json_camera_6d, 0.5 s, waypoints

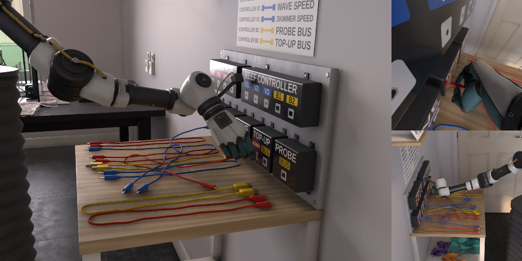R 134 71 990, 45 82 37, 29 26 -92, 0, tips 15 35 106, 18 57 109, 7 44 63, -10 41 57, -22 41 52. Base. Camera 373, 1 -97 -26
{"arm": {"position": [0.134, 0.071, 0.990], "rotation": [0.847, -0.518, 0.122, 0.289, 0.255, -0.923], "gripper": 0.000, "thumb": [0.015, 0.035, 0.106], "index": [0.018, 0.057, 0.109], "middle": [0.007, 0.044, 0.063], "ring": [-0.010, 0.041, 0.057], "little": [-0.022, 0.041, 0.052]}, "base": [0.000, 0.000, 0.000]}

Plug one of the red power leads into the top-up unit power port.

{"arm": {"position": [0.143, 0.067, 0.993], "rotation": [0.841, -0.526, 0.123, 0.294, 0.256, -0.921], "gripper": 0.000, "thumb": [0.020, 0.058, 0.090], "index": [0.025, 0.032, 0.088], "middle": [0.007, 0.045, 0.063], "ring": [-0.011, 0.041, 0.057], "little": [-0.021, 0.042, 0.051]}, "base": [0.000, 0.000, 0.001]}
